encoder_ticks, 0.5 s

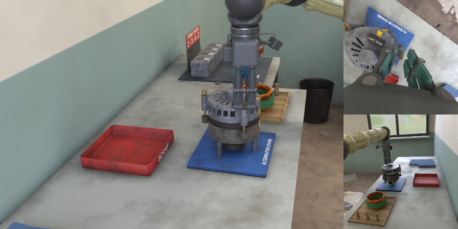R joints 110 32 86 98 108 94 -106, 731 -47 947, 0 0 -100, 14 99 0, 28. Torso joints 431. Camera 893 836 1318, 1 -91 -41, -100 2 -6
3300,2416,3023,3164,3273,3116,838,28,431

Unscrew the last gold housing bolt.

3325,2417,3017,3158,3294,3123,938,28,431
